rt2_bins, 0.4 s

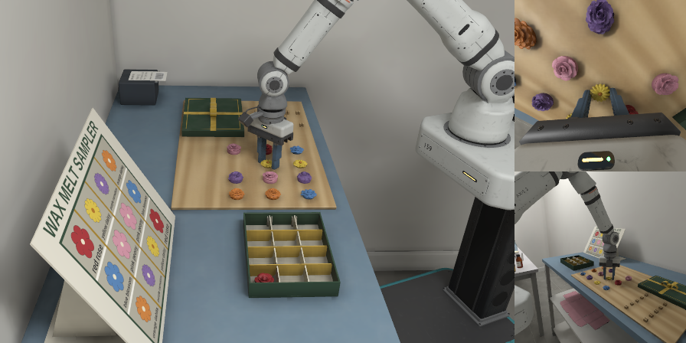R 568 -173 20, -1 1 -100, 43 -90 -1, 35. Base. Camera 1108 925 721, -36 -78 -51, -92 40 4

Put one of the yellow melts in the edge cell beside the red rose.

0 130 133 152 128 128 128 182 128 128 128
